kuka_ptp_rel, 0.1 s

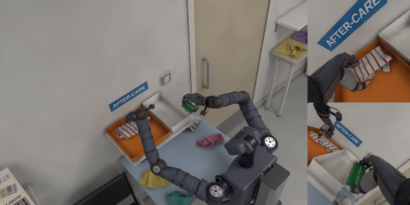R joints 108 26 -57 108 56 -98 60, 522 -41 457, 46 10 -88, 86 18 47, 74, tips 15 3 125, 21 91 126, 4 93 126, -12 92 122, -27 89 109. L joints 100 25 -47 55 51 -95 18, 701 261 400, 6 0 -100, -100 -1 -6, 60, tips 15 -10 124, 21 -84 125, 4 -84 125, -13 -85 122, -28 -88 109. Torso joints 591. Base. Camera -385 778 1763, 60 -37 -71, -63 -77 -13

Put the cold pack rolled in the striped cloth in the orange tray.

R: GRIP(58.7)
L: PTP_REL {A1 0.74, A2 -1.14, A3 -0.26, A4 -2.73, A5 -0.28, A6 0.73, A7 -1.11}
L: GRIP(67.8)
L: SET_thumb({thumb_x -0.1, thumb_y 1.4, thumb_z 0.0})
L: SET_index({index_x 0.0, index_y -1.3, index_z 0.0})
L: SET_middle({middle_x 0.0, middle_y -1.3, middle_z 0.0})
L: SET_ring({ring_x 0.0, ring_y -1.4, ring_z 0.0})
L: SET_little({little_x -0.1, little_y -1.0, little_z -0.5})
